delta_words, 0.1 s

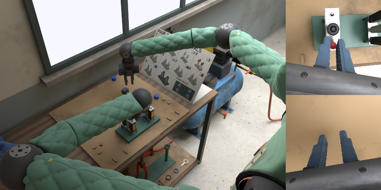R -87 973 1202, 0 100 -1, 98 0 20, 24. L -60 898 859, -22 89 40, 88 1 47, 12. Camera 1050, -1 66 75, 100 1 0

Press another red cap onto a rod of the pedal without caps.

R left 12 down 10 away 51 ccw 1 L up 1 away 1 tipaway 0 close 12
